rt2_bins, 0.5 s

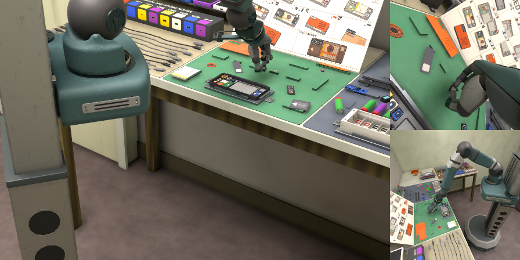R 567 312 22, 18 -13 -98, 68 73 3, 4, tips 18 32 107, 18 60 108, 7 44 65. Base. Camera -100 -1131 767, 26 82 -51, 95 -30 0

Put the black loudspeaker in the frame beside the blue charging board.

0 101 63 132 154 108 95 255 128 128 128 128 128 128 128 128 128 128 128 128
